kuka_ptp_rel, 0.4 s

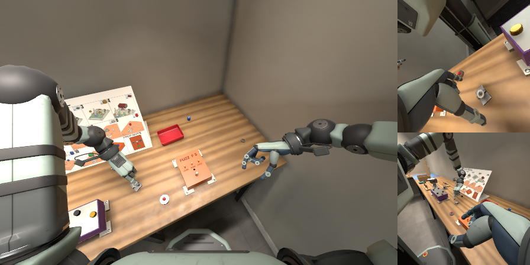R joints 157 47 -3 125 -17 -51 -42, 315 -161 231, -63 44 -64, 58 82 0, 28, tips 13 11 105, 13 67 105, 5 36 62, -8 34 55. L joints 124 10 -29 105 -52 -47 -125, 360 272 73, -1 -1 -100, 58 81 -1, 61, tips 13 10 103, 12 -90 104, 5 -37 62, -8 -34 55. Torso joints 739. Base. Head 0 52. Camera 130 -1 646, 62 0 -78, 0 -100 0

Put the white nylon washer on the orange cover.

R: GRIP(28.0)
L: PTP_REL {A1 -0.99, A2 0.16, A3 0.25, A4 -0.47, A5 0.16, A6 0.55, A7 -0.23}
L: GRIP(55.4)
L: SET_thumb({thumb_x 0.5, thumb_y -6.1, thumb_z 1.0})
L: SET_index({index_x 0.0, index_y 2.5, index_z 1.0})
